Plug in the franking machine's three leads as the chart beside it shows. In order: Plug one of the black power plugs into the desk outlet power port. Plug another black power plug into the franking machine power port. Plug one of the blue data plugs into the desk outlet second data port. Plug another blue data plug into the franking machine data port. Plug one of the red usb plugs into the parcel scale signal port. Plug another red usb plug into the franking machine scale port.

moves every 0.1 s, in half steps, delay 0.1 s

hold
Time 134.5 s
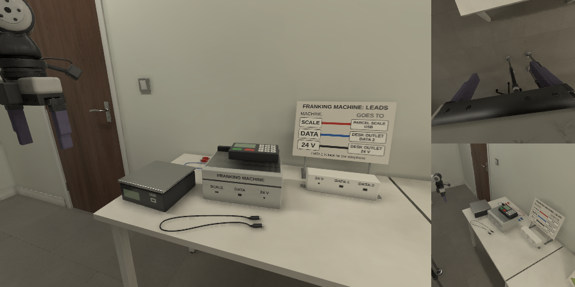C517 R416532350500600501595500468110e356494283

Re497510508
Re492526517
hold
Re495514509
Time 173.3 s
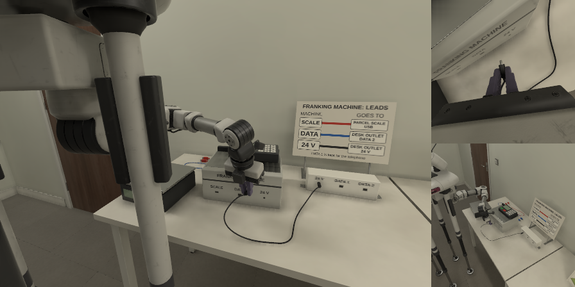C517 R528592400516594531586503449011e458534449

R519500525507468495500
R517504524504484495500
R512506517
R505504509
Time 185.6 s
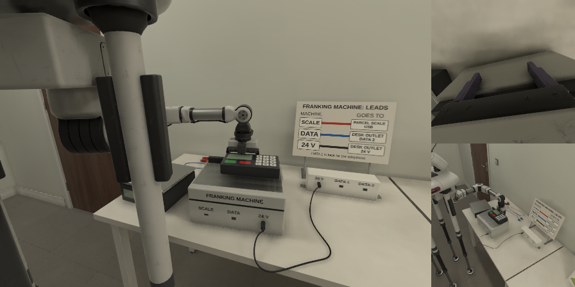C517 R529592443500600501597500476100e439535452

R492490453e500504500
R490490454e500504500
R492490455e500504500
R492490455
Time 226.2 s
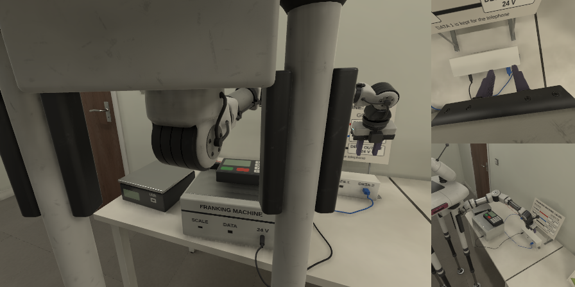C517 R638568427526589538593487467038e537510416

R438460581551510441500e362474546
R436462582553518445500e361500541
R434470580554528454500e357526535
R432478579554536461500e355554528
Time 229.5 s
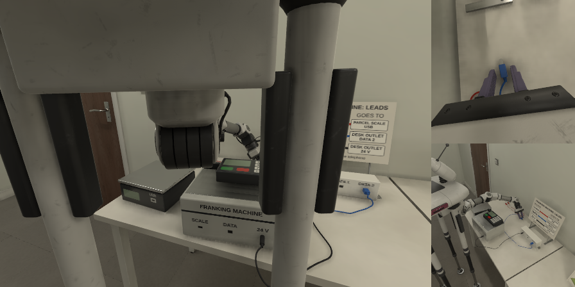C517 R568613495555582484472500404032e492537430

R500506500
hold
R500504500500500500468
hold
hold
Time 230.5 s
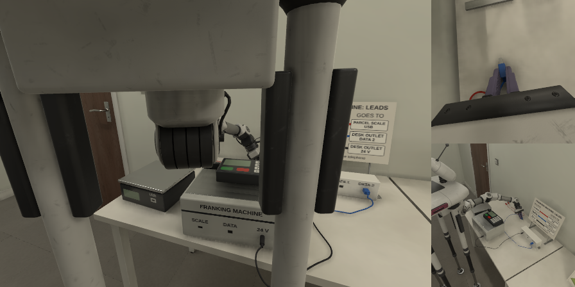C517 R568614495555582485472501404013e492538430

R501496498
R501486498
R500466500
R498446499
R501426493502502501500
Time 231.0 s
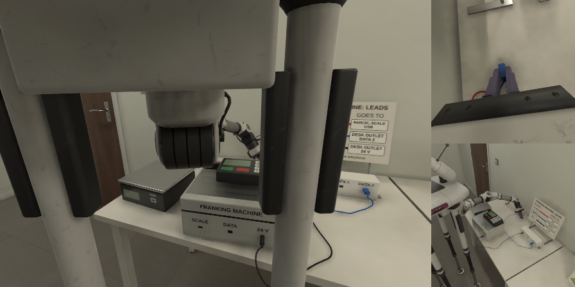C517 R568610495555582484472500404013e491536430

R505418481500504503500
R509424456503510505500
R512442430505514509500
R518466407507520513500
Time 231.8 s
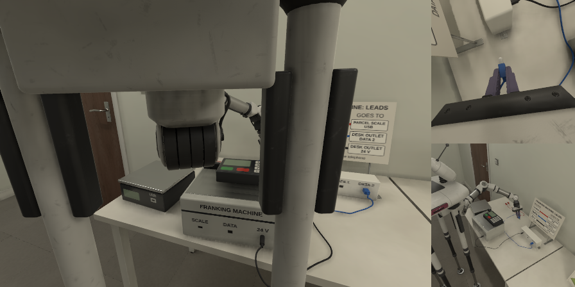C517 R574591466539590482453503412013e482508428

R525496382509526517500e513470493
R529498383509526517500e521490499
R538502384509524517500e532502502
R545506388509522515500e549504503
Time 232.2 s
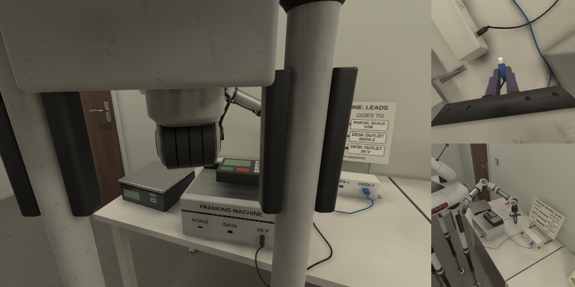C517 R579591441525595483438502422013e485500426

R550508392507520513500e562496498
R547508405505514509500
R541508423503508505500e552498495
R529506447e529516502
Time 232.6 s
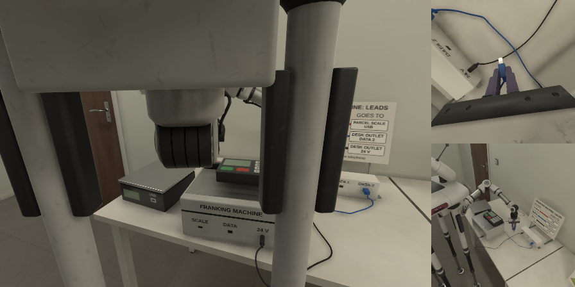C517 R589593420515598485429500430013e497500426

R519504464e515518504
R508502483e506510502
hold
hold
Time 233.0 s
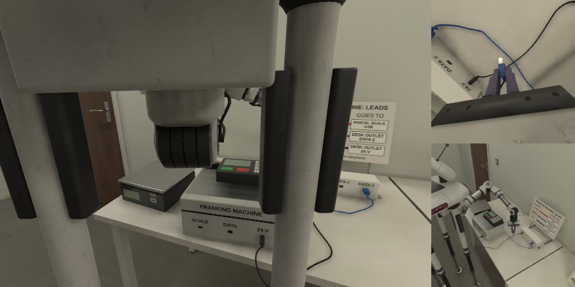C517 R593593413515598485428500430013e501502426

hold
B497501500
B490503500
B480506500
B468509499
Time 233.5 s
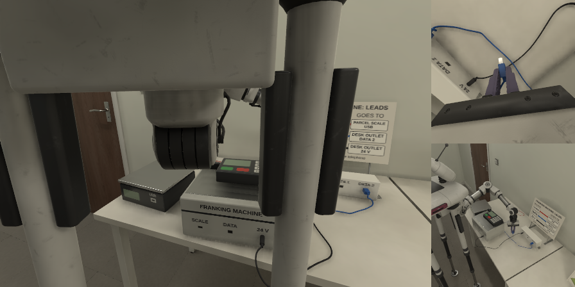C517 R592594411515598485428500430013e500502425

B458512499
B449515499
B443517500
B438518499
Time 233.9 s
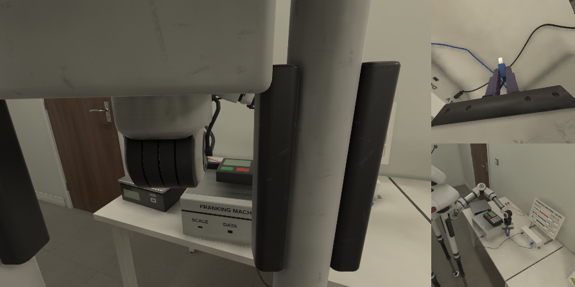C517 R587594393515598485428500431013e496502409

B434518499
B433519499
B433519499
B436519499
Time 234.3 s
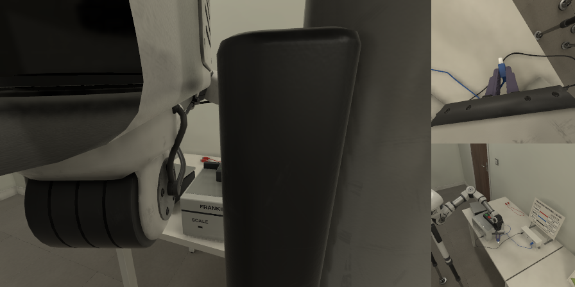C517 R579593365514598485428500431013e488502382

B440517499
B446516499
B453513499
B463511500
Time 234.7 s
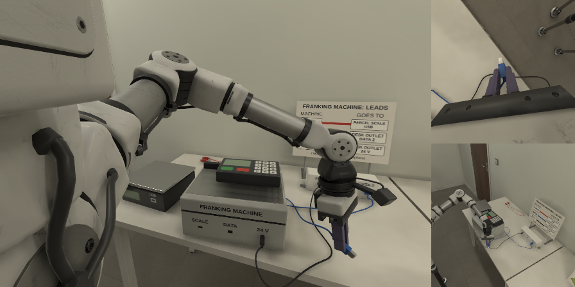C517 R572593340515598485428500431013e481502356

B473508500
B484505500
hold
hold
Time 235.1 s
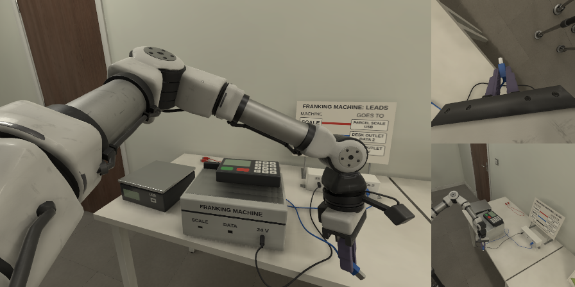C517 R569593330515598485428500431013e477502344

hold
hold
hold
hold
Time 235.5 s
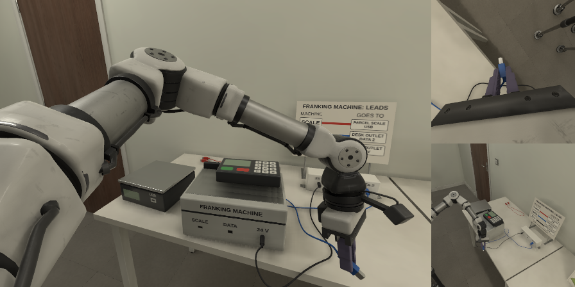C517 R569593331514598485428500431013e477502344

hold
R493500502498492503500
R483500502494484508500
R471500505487470513500
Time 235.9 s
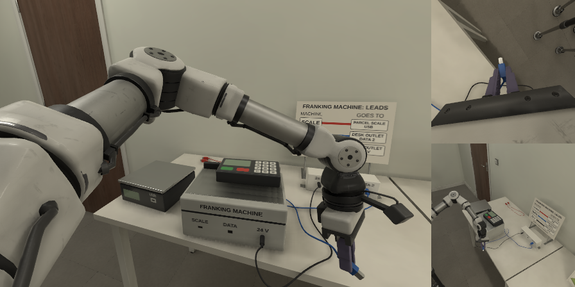C517 R568593331514598484430498428013e477502344

R459498506479458517500
R448498508471446520500
R439498506465438521500
R441496504462434519500
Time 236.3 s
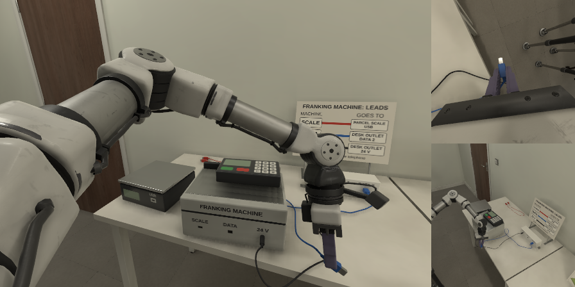C517 R559593332509595471458478412013e472502345

R443494501462434513500
R444490499461434507500
R444488497459434503500
R446488501457434497500
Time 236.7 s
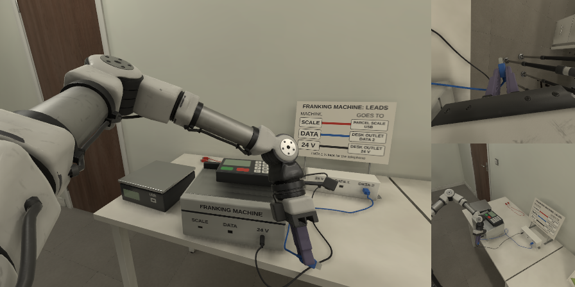C517 R547592333521586453504451413013e457504345

R449492506458434492500e391516477
R453494514460434486500e398502468
R457496522464436481500e404500463
R458496528466434478500e399516456
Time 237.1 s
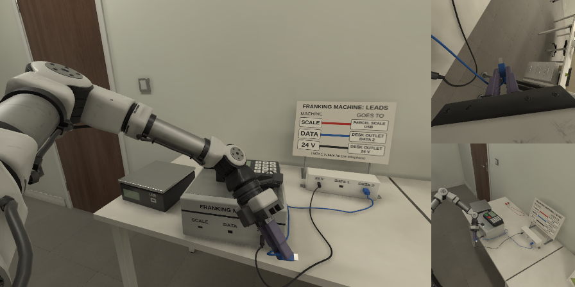C517 R537590335551567447535427441013e435507341

R457494532468434472500e387538446
R454492532472432468500e378558432
R452490531476432466500e370580413
R451490530481434462500
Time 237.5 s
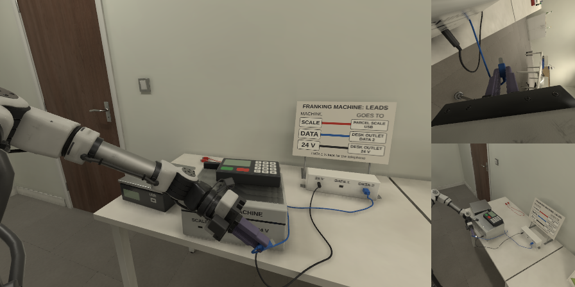C517 R527589341584544468538410478013e412514329

R450488532487436462500
R448490533493436461500
R447490535497438462500
R456494534499446466500
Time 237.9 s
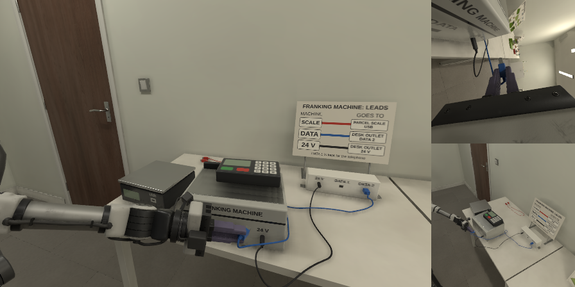C517 R516588348598517508517401499013e389539304

R467500532500460474500
R480506525501476486500
R491510518501486493500
hold
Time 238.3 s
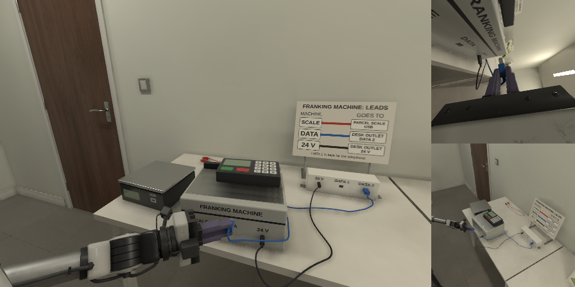C517 R509588353594501533501400501013e386563281

hold
hold
R500500500
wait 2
R499508502
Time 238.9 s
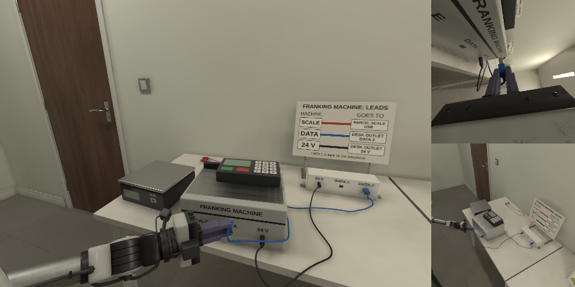C517 R509589354594500534500400501013e386565279

R499518502
R499532504
R499542507
R501552508e515536497
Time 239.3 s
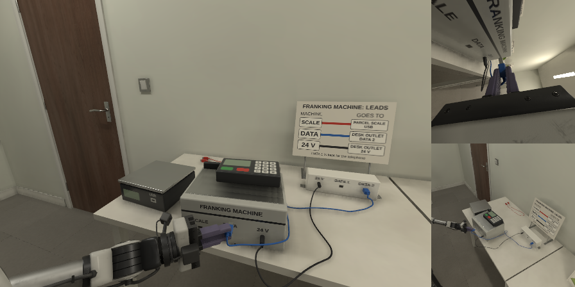C517 R509593355594500534500400501013e387567279

R500558510e518538496
R498556509e517534498
R498548509e514524501
R498538506e512518501
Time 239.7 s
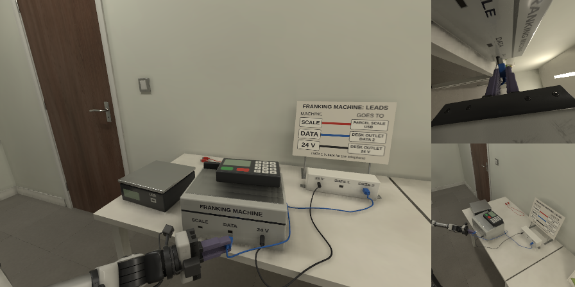C517 R509605357594500534500400501013e391574279

R499524504e509512502
R500512500e504506501
R500504500e502502501
hold
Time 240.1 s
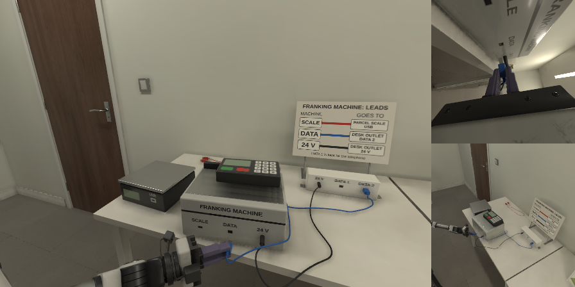C517 R509609357594500534500400501013e392577279

hold
R500500500501500498500
hold
hold
hold
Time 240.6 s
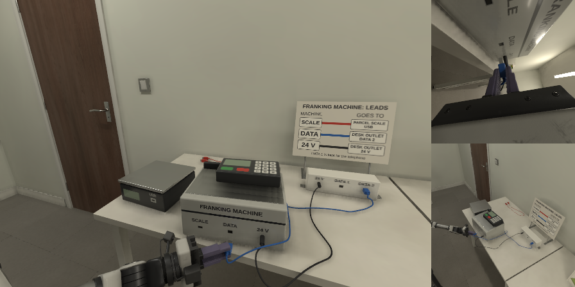C517 R508609357594500534500400500013e393577279

R501498506
R499496512
R498494519
R498492522502500501500
R498492522
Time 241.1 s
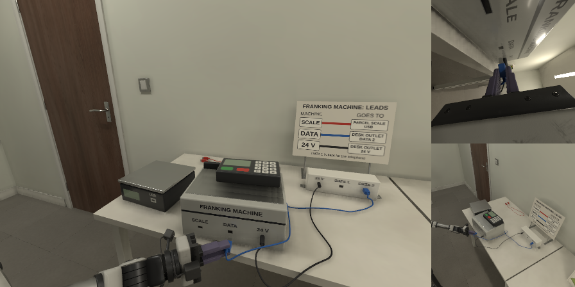C517 R508608359594500534500400500013e393577281

R498494522
R501498518
R503500515
R503500512
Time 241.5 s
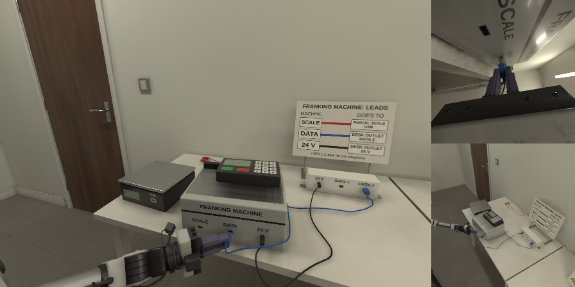C517 R508607364594500534500400500013e393576284

R501500511499500502500
hold
hold
R499500504
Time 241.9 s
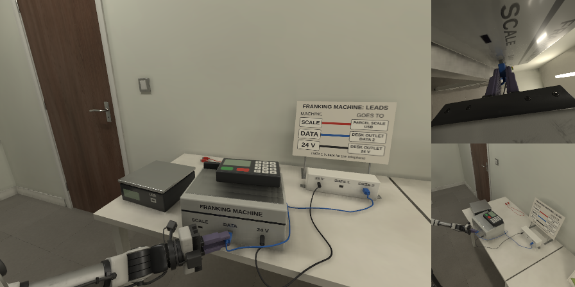C517 R509607365594501533501400500013e394575286

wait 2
R501500508500496500500
R503500512500494500500
R503500515
R504500518
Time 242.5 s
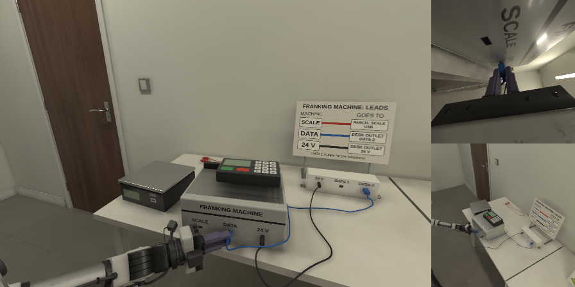C517 R509607366594501535501400500013e394576286

R505500519500494500500
R505498519500490500500
R503500515503494500500
R502500514504502498500
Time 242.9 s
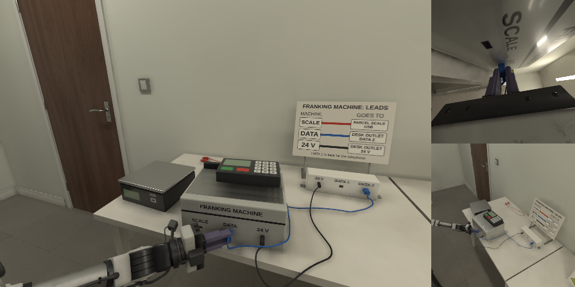C517 R510607367593501537501400500013e395577286

R502500514501506498500
R502500514497506500500
R503500515499500502500
R505500517502492501500
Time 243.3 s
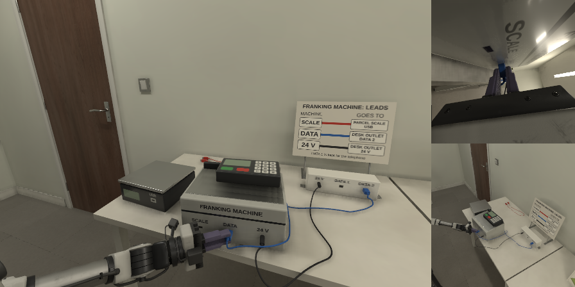C517 R509607367595500532500400500013e395575289

hold
hold
R503498515
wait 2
R501498511
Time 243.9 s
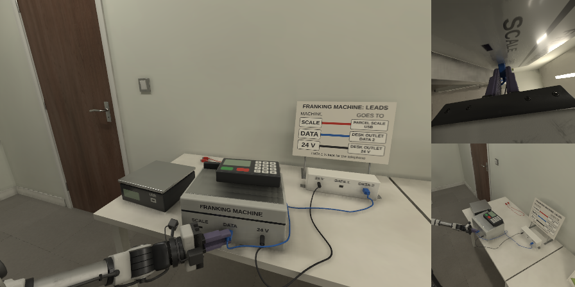C517 R509607367594501534501400500013e394576288

R502500507500498500500
R500500503
R500498497500500500500
hold
hold
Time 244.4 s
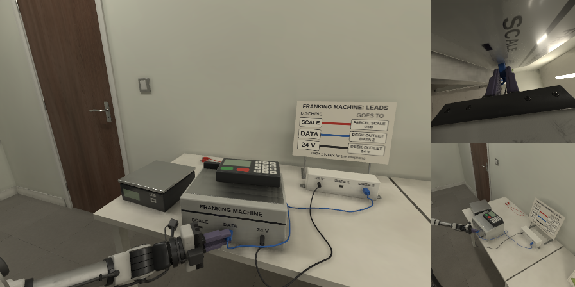C517 R509607367594501535501400500013e394575288

hold
R500500500501500498514
hold
hold
hold
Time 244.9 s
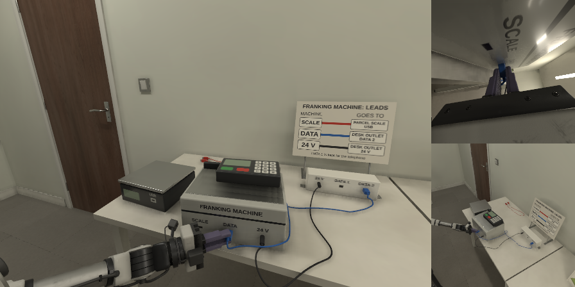C517 R509607367594500535500400500014e394576287

R500500500
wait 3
R494500498
R487500494
R476498491
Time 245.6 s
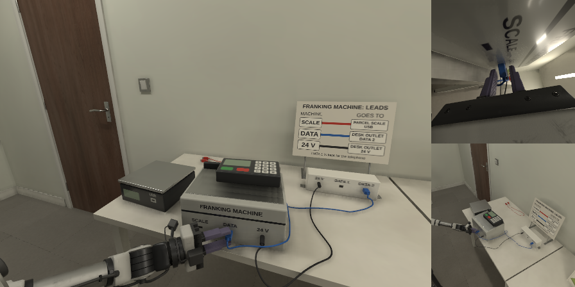C517 R509607367594500535500400500027e394576287

R464496487500500500511
R453482478
R451464469
R456438468
